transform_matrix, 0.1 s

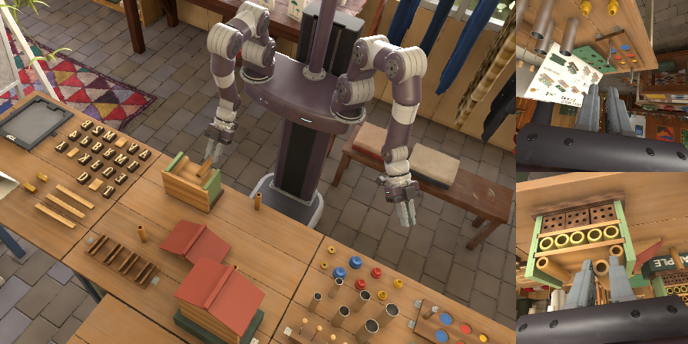R 384 -189 168, 62 2 -79, -4 100 0, 23. L 348 525 281, 49 58 -65, -76 65 1, 14. Base. Camera 1168 367 1352, -55 -25 -80, -49 87 6
right matrix: -0.787 -0.041 0.615 0.384 -0.034 0.999 0.023 -0.189 -0.616 -0.003 -0.788 0.168; gripper: 0.023
left matrix: -0.425 -0.758 0.495 0.348 -0.487 0.652 0.581 0.525 -0.764 0.006 -0.646 0.281; gripper: 0.014
base: 0.000 0.000 0.000

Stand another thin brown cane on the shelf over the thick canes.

right matrix: -0.790 -0.041 0.612 0.384 -0.034 0.999 0.023 -0.189 -0.612 -0.003 -0.791 0.163; gripper: 0.014
left matrix: -0.425 -0.758 0.494 0.348 -0.487 0.652 0.581 0.525 -0.763 0.006 -0.647 0.281
